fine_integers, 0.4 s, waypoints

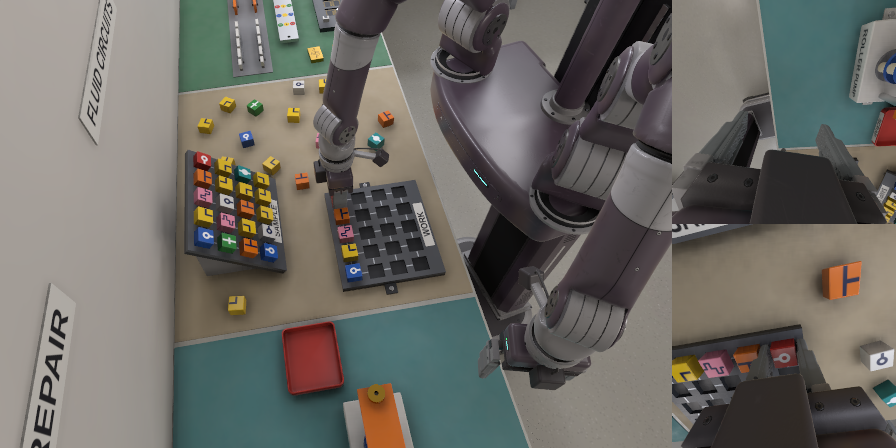R 379 -80 29, 0 1 -100, -17 -98 -1, 35. L 267 400 167, -1 -1 -100, 91 -42 0, 94. Base. Camera 572 498 868, -17 -52 -84, -94 34 -2
37869,-8022,2866,-31215,2722,-25,3483,26654,40043,16671,26460,16816,-204,9400,0,0,0

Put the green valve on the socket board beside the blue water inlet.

38225,-9490,6928,-31249,2254,-42,3490,26646,40048,16686,26455,16813,-201,9400,-6,-7,-1
